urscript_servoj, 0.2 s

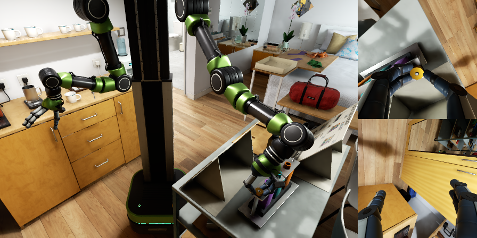R joints 47 -18 132 -12 -112 -21, 302 -482 198, 45 -45 -77, 74 -29 61, 126, tips 0 -75 146, 12 74 147, -12 74 147. L joints 27 44 43 37 -101 72, 651 435 152, 0 1 -100, 10 -99 -1, 19, tips 0 19 144, 12 -17 146, -12 -16 145. Torso joints 813. Base. Camera 1130 155 744, -85 1 -53, 1 100 0
servoj([0.8167, -0.3107, 2.3054, -0.2158, -1.9575, -0.3639]) # right
rq_move(0) # right
set_thumb([0.000, -0.075, 0.146]) # right
set_index([0.012, 0.074, 0.147]) # right
set_middle([-0.012, 0.074, 0.147]) # right
servoj([0.4645, 0.7735, 0.7456, 0.6489, -1.7559, 1.2568]) # left
rq_move(217) # left
set_thumb([0.000, 0.019, 0.144]) # left
set_index([0.012, -0.017, 0.146]) # left
set_middle([-0.012, -0.016, 0.145]) # left
set_torso([0.813])
set_base([0.000, 0.000, 0.0000])

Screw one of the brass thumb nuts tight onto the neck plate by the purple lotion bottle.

servoj([0.8185, -0.3113, 2.3065, -0.2155, -1.9575, -0.3655]) # right
servoj([0.4669, 0.6011, 1.0553, 0.6660, -1.4771, 1.8264]) # left
rq_move(209) # left
set_thumb([0.000, 0.021, 0.144]) # left
set_index([0.012, -0.020, 0.146]) # left
set_middle([-0.012, -0.018, 0.145]) # left
